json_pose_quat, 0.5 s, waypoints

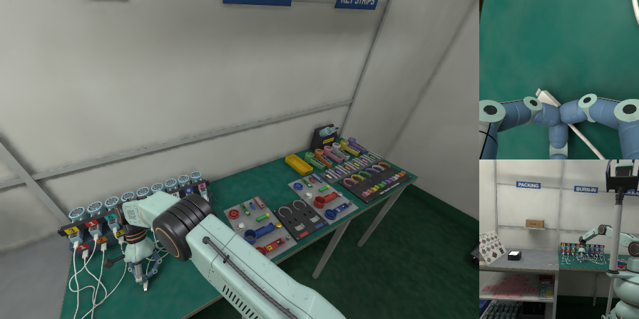R 443 328 12, -51 10 -86, 84 -17 -52, 0, tips 0 -6 131, 8 4 133, -8 4 133. Base. Camera 50 169 731, 71 -38 -59, -47 -88 0
{"arm": {"position": [0.443, 0.328, 0.012], "rotation": [0.206, -0.746, -0.610, 0.172], "gripper": 0.000, "thumb": [0.000, -0.006, 0.131], "index": [0.008, 0.004, 0.133], "middle": [-0.008, 0.004, 0.133]}, "base": [0.000, 0.000, 0.000]}

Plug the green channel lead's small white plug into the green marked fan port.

{"arm": {"position": [0.459, 0.325, 0.039], "thumb": [0.000, -0.002, 0.128], "index": [-0.001, -0.001, 0.125], "middle": [0.001, -0.001, 0.125]}}
